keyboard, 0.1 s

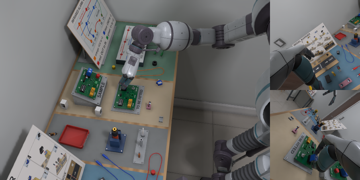R -55 1039 902, -34 94 1, -26 -8 -96, 9, tips 21 38 153, 23 80 154, 9 56 79. L -20 834 209, 0 100 0, 97 0 -23, 119, tips 21 13 152, 30 -130 154, 6 -130 154. Base. Camera 1091, 0 77 64, 100 0 0

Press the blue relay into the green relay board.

R> x9
